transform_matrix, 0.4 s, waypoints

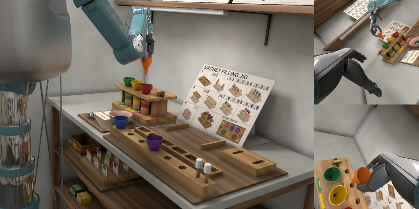R 519 -340 282, -1 0 -100, 99 -14 0, 33, tips 15 13 124, 15 78 126, 6 45 63. L 464 101 231, 27 -44 -86, -45 73 -51, 96, tips 15 12 123, 21 -106 124, 4 -106 125. Base. Camera -1029 -821 495, 93 25 -26, 28 -96 7
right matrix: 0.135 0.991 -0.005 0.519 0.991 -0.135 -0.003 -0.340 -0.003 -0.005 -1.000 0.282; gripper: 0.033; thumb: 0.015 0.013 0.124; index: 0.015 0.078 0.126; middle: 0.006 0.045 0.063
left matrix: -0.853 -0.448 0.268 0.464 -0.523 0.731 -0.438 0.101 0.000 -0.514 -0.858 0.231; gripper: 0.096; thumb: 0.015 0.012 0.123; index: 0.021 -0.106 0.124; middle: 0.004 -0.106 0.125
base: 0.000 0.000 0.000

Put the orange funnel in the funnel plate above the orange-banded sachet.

right matrix: 0.091 0.996 0.005 0.569 0.996 -0.091 0.001 -0.311 0.002 0.005 -1.000 0.234; gripper: 0.018; thumb: 0.016 0.028 0.123; index: 0.016 0.064 0.124; middle: 0.006 0.044 0.064
left matrix: -0.853 -0.448 0.268 0.465 -0.522 0.731 -0.439 0.101 0.001 -0.515 -0.857 0.231
